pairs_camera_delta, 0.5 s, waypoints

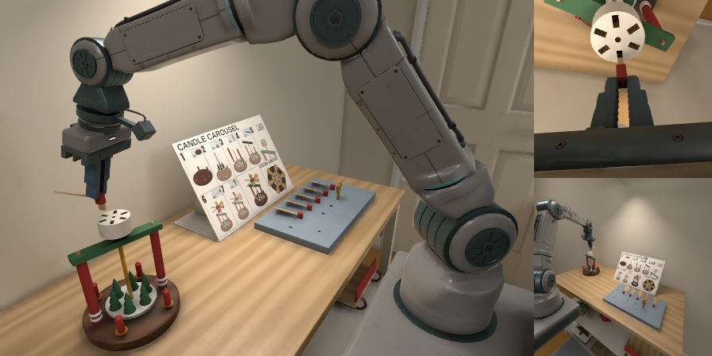R -306 20 605, -25 88 41, -26 34 -90, 9. Base. Camera 544, -1 -92 -40

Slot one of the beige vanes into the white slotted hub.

position x=+2 y=+12 z=+5 rotation rx=+0.7 ry=-0.9 rz=+2.0 grip=-9 | base forward=+0 left=+0 turn_left=+0.0
